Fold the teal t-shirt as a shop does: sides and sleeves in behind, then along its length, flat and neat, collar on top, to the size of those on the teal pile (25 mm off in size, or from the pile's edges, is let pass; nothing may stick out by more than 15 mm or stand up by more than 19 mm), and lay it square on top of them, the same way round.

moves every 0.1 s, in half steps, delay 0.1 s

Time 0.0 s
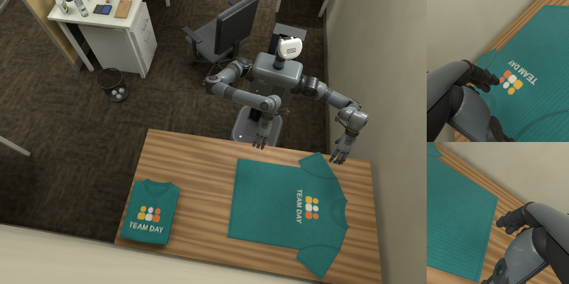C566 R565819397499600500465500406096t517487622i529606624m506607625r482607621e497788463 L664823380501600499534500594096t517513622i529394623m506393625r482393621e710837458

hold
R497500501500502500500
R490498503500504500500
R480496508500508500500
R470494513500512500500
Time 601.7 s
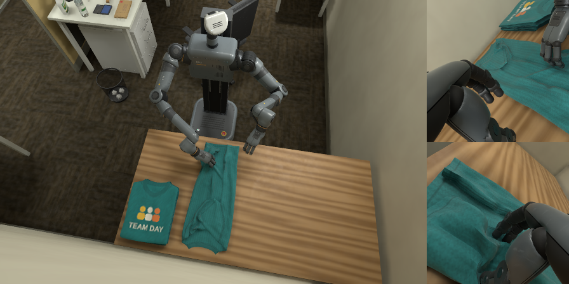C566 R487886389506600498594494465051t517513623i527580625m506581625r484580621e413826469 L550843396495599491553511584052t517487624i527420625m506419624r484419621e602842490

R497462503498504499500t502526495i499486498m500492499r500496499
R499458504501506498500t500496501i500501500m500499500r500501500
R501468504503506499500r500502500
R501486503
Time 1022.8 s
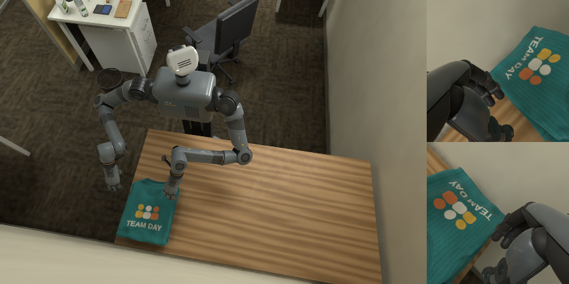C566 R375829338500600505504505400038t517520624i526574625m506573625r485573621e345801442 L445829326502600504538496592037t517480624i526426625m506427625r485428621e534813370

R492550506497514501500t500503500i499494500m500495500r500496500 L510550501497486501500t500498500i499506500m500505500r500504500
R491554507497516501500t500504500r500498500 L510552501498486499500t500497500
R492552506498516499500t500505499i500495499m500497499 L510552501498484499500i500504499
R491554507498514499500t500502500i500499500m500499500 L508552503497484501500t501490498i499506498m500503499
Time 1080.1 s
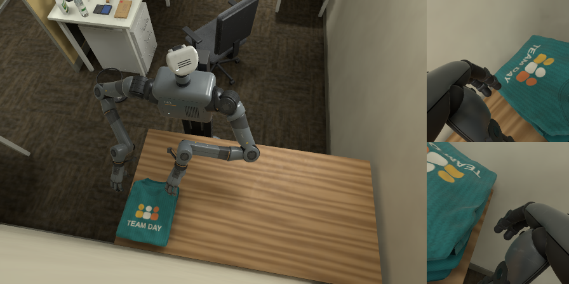C566 R366868348503599486472488405080t517499623i528595625m506595625r483595621e344795458 L446831335495599490542511590083t517503623i528404625m506404624r483404621e544811373

R503490533480488508500 L506528542480500510500
R508492532480490508500 L507530541480500510500
R510492533480490508500 L505530540480500510500e526510539
R511492536478488507500 L506530538481500510500e523508536
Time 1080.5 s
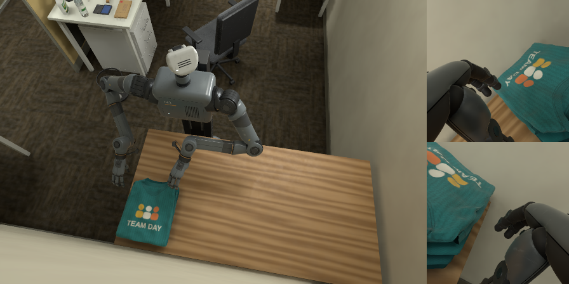C566 R367865355498596473482473406083t517497623i528597625m506597624r483597621e350796471 L447837344488596475541528587083t517503623i528404625m506403624r483403621e551814383

R513494536479490505500 L504530536481500510500e520508539
R513496536479490505500 L503530535480498510500e516508540
R515496537477490505500 L503532535480500510500
R515500537478490503500 L503532535480500510500
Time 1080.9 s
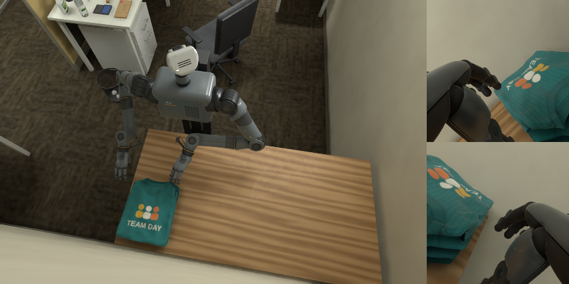C566 R369863362497590457491457410083t517497623i528597625m506597624r483597621e366802486 L448843351482590460538544582083t517503623i528404625m506403624r483403621e555816391

R515502537478490501500 L503534535480500510500
R516502538477490500500 L501534534480500510500
R521504537477492500500 L500534536480500510500
R525504537477492500500 L500536536480500510500
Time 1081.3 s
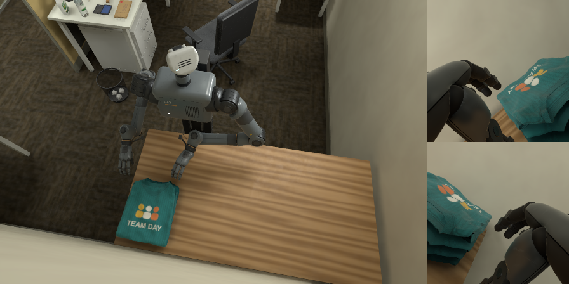C566 R373863370499582442498442418083t517497623i528597625m506597624r483597621e396810494 L448850359476581447534559573083t517503623i528404625m506403624r483403621e557818398

R530504536477492500500 L500536536480500510500
R534506535477492498500 L499538538481500510500e488512509
R537508534477492498500e537492503 L500538536481500510500
R537510534479492499500e518490509 L501536534482500509500
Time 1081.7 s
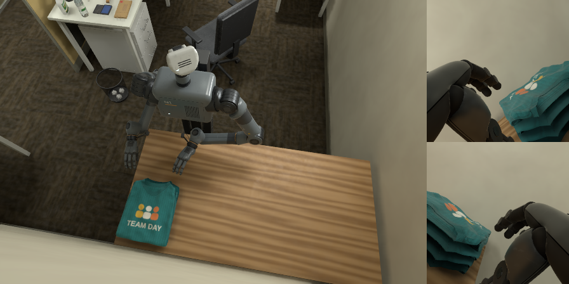C566 R379864377503570429503429430083t517497623i528597625m506597624r483597621e415811494 L448858367470570435529572563083t517503623i528404625m506403624r483403621e556820402

R532508530482494498500e507490509 L499532532485500507500
R528506523485496499500e499490508 L497526527487500506500
R518506515490496499500e494492506 L498518516490500503500
R511506510e492496506 L501512509495500502500
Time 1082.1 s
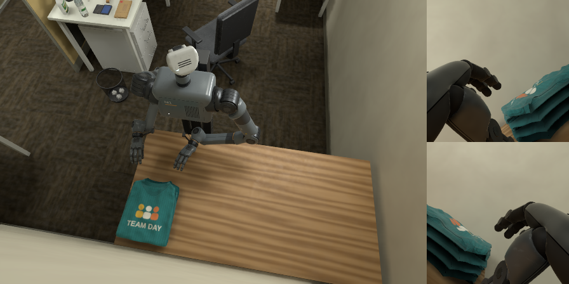C566 R386865383506560421505420440083t517497623i528597625m506597624r483597621e418808495 L448864373466560427525580554083t517503623i528404625m506403624r483403621e552824404

R505502504498498499500e494498504
R502500501e497500501
Re498500499
L500500500
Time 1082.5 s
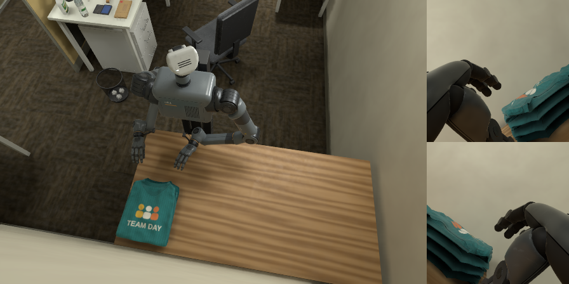C566 R387865384507559420505419441083t517497623i528597625m506597624r483597621e417808496 L448865373466559427524581553083t517503623i528404625m506403624r483403621e551824405

hold
R500492500e500494500 L500492500e500494500
R500480500e500480500 L500480500e500480500
R500468500e500466500 L500468500e500466500
R500456500e500458500 L500458500e502458501
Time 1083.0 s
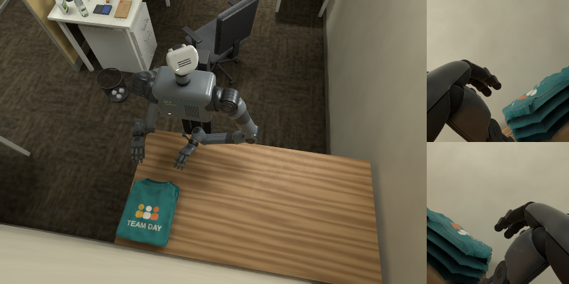C566 R387863384508559420505419441083t517497623i528597625m506597624r483597621e417806496 L448863373466559427525581553083t517503623i528404625m506403624r483403621e551822405

R500448500e501452504 L500448500e504456499
R500448500e501454504 L500448500e504456499
R500456500e499458502 L500454500e502458501
R500460500e500460500 L500460500e500458500
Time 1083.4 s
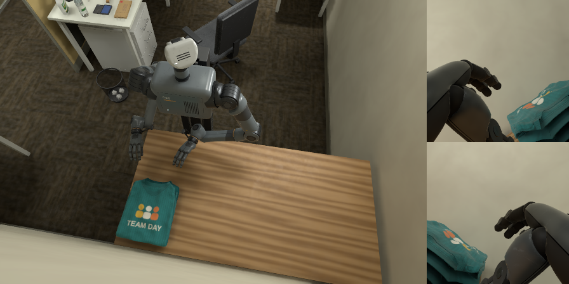C566 R387852384507559420505419441083t517497623i528597625m506597624r483597621e417796497 L448853373466559427525581553083t517503623i528404625m506403624r483403621e551813405

R500460500e501460498 L500460500e500458500
R500460500e501460498 L500460500e500458500
R500458500e500458500 L500458500e500458500
R500458500e500458500 L500458500e500458500
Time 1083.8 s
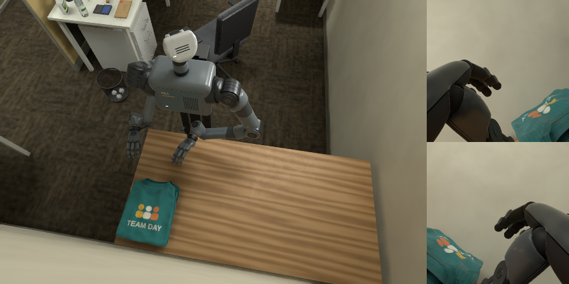C566 R387844384508559420505419441083t517497623i528597625m506597624r483597621e417787497 L448844373466559427525581553083t517503623i528404625m506403624r483403621e551804405

R500460500e500460500 L500460500e500458500
R500460500e500460500 L500460500e500458500
R500462500e500460500 L500462500e500458500
R500470500e499464496 L500470500e496460499
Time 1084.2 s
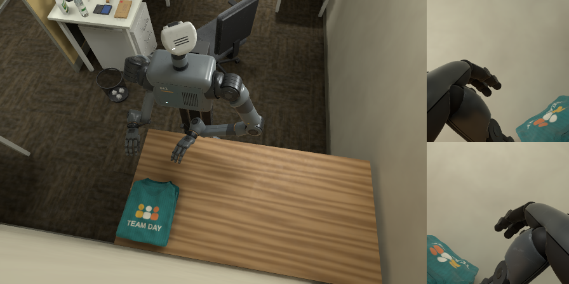C566 R387834384507559420505419441083t517497623i528597625m506597624r483597621e417778497 L448834373466559427525581553083t517503623i528404625m506403624r483403621e551795405

R500482500e499476496 L500482500e496472499
Le498490499
hold
hold
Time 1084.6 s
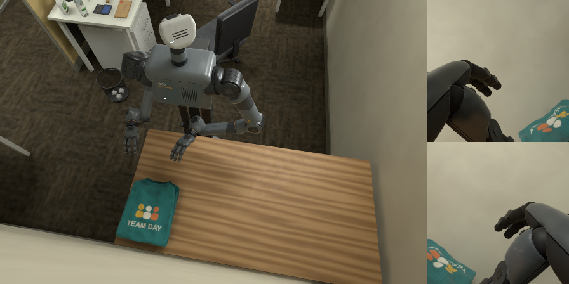C566 R387830384507559420505419441083t517497623i528597625m506597624r483597621e417773496 L448830373466559427525581553083t517503623i528404625m506403624r483403621e550789405

hold
hold
hold
hold
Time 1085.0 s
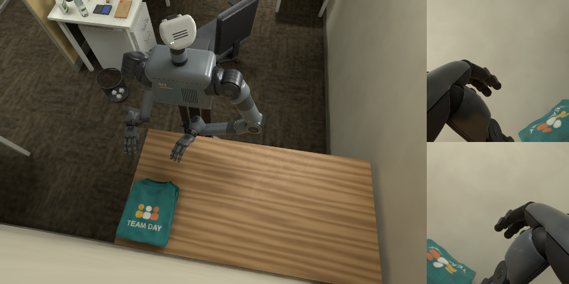C566 R387830384507559420505419441083t517497623i528597625m506597624r483597621e417773496 L448830373466559427525581553083t517503623i528404625m506403624r483403621e551789405

hold
L500500500
hold
R500500500
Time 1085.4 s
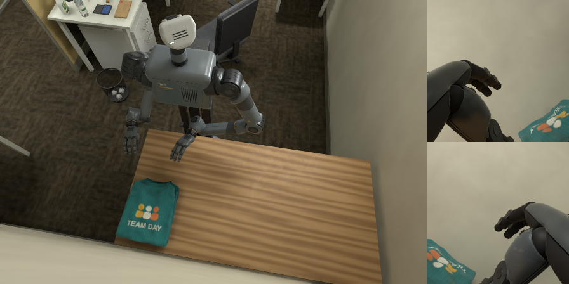C566 R387830384507559420505419441083t517497623i528597625m506597624r483597621e417773496 L448830373466559427525581553083t517503623i528404625m506403624r483403621e551789405

done
